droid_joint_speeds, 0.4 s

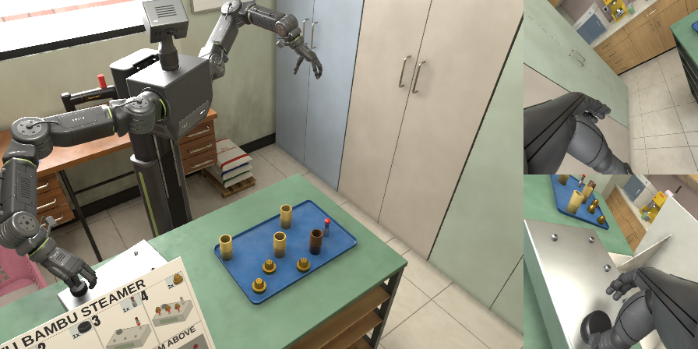R joints 74 122 -95 80 139 -56 -71, 212 -670 115, 0 1 -100, 98 19 0, 55, tips 12 6 104, 20 73 106, 5 74 105, -8 34 55, -18 33 50. L joints 26 118 -15 122 102 -54 27, 412 389 296, 0 0 -100, -100 0 0, 81, tips 13 10 103, 18 -89 104, 3 -90 105, -11 -90 102, -24 -88 86. Torso joints 733. Base. Camera 915 -991 929, -36 70 -62, 89 45 -2

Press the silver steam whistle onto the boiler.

[-0.39, -0.06, 0.43, 0.60, -0.23, 0.38, 0.65, 0.32, 0.000, 0.000, 0.000, 0.000, 0.000, 0.000, 0.000, 0.000, 0.000, 0.000, 0.000, 0.000, 0.000, 0.000, 0.000, 0.00, 0.00, 0.01, 0.00, 0.00, 0.00, 0.00, 0.00, 0.000, 0.000, 0.000, 0.000, 0.000, 0.000, 0.000, 0.000, 0.000, 0.000, 0.000, 0.000, 0.000, 0.000, 0.000, -0.001, 0.000, 0.000, 0.000]
